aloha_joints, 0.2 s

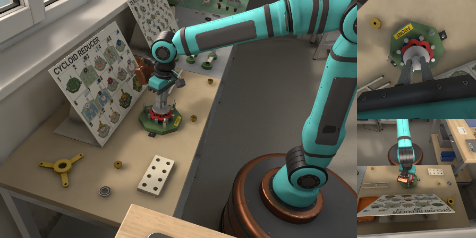R joints -2 3 112 0 65 23, 654 22 816, 0 0 -100, 36 93 0, 19. Camera 461 851 1465, 11 -76 -64, -97 -23 10
[-0.036, 0.048, 1.957, 0.003, 1.131, 0.407, 0.17]

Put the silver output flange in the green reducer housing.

[-0.035, 0.051, 1.967, 0.003, 1.118, 0.407, 0.00]
